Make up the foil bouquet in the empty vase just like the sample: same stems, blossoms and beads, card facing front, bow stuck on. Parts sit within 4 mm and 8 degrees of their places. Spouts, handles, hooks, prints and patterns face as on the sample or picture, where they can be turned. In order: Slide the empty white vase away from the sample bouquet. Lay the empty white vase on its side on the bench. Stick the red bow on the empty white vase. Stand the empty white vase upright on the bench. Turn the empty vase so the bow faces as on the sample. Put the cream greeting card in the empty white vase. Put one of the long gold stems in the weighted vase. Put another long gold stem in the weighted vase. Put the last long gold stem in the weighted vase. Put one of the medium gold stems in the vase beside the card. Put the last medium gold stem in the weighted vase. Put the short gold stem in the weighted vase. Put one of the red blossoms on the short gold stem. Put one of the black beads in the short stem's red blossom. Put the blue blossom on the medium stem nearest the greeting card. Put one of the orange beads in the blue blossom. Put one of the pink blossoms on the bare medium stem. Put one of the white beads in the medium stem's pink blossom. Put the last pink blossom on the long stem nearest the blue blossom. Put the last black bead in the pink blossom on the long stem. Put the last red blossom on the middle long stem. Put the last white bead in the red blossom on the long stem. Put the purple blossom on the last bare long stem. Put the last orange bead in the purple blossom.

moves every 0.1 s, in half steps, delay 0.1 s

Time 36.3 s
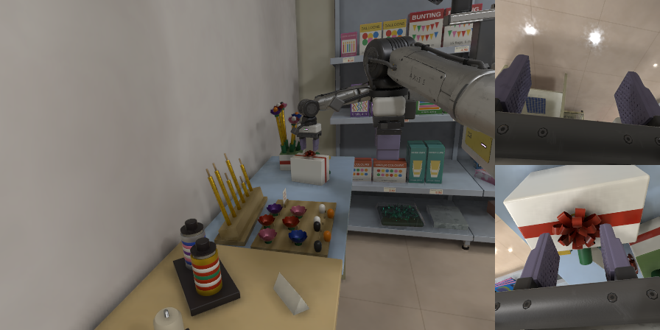C518 R561598585500600501417500556044e641541595 L569552406500600500533500594094e589532331

R500500500500500500497
hold
R500500500500500500497
hold
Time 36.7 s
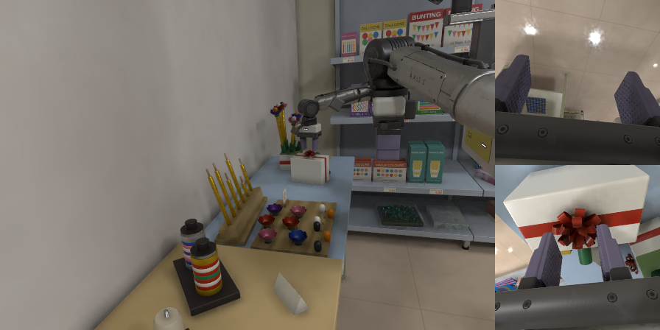C518 R561598585500600501417500556038e641541595 L569552406500600500533500594094e589532331

R500500500500500500497
hold
R500500500500500500497
hold
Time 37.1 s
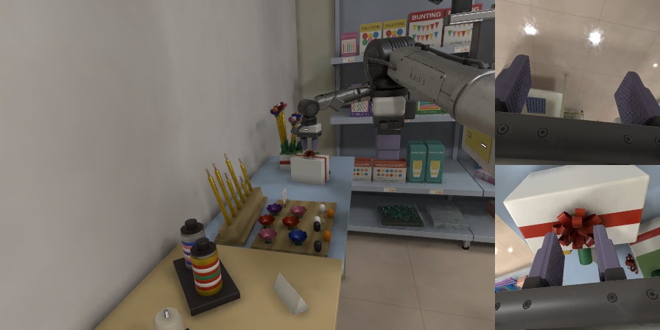C518 R561598585500600501417500556032e641541595 L569552406500600500533500594094e589532331

R500500500500500500497
hold
R500500500500500500497
hold
